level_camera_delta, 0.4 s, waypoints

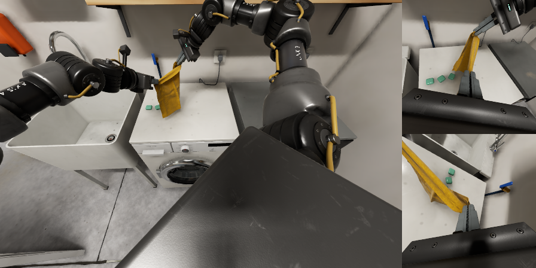R -109 310 704, -58 77 27, -42 -57 71, 2. L -198 313 531, 35 53 77, 91 0 -42, 2. Camera 585, 0 79 61, 100 0 0

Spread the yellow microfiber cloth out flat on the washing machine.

R501501500500499499498 L500501499500500500498
